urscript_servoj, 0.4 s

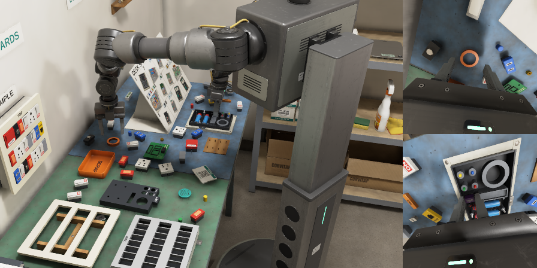R joints 74 9 -114 91 -61 -18 134, 454 -77 40, 5 3 -100, -59 81 0, 23. L joints 82 29 -127 65 -50 10 98, 588 354 56, 0 0 -100, -56 -83 0, 66. Torso joints 882. Base. Camera -729 1071 1045, 61 -55 -56, -66 -75 2
servoj([1.2955, 0.1634, -1.9984, 1.5809, -1.0611, -0.3168, 2.3374]) # right
rq_move(201) # right
servoj([1.4396, 0.4999, -2.2226, 1.1279, -0.8644, 0.1738, 1.7058]) # left
rq_move(103) # left
set_torso([0.882])
set_base([0.000, 0.000, 0.0000])

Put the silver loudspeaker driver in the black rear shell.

servoj([1.3494, 0.2081, -1.9385, 1.6542, -1.1392, -0.2782, 2.4739]) # right
rq_move(122) # right
servoj([1.4398, 0.4988, -2.2226, 1.1275, -0.8650, 0.1737, 1.7065]) # left
